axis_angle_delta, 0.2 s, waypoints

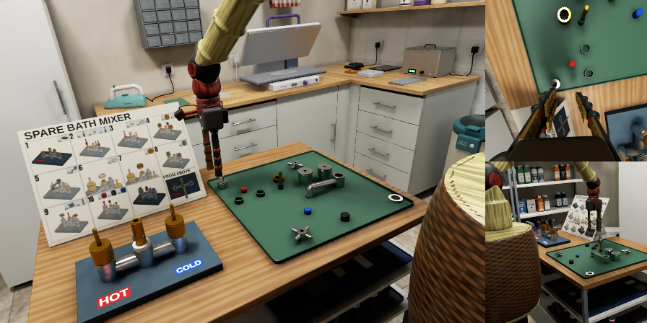R 722 188 98, -1 1 -100, -97 26 1, 42. Base. Camera -19 533 486, 78 -46 -42, -54 -84 -7

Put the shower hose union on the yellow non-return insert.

position: 1.8 -1.9 -1.4; rotation: -0.73 -0.55 -0.40 1.1
base: 0.0 0.0 0.0
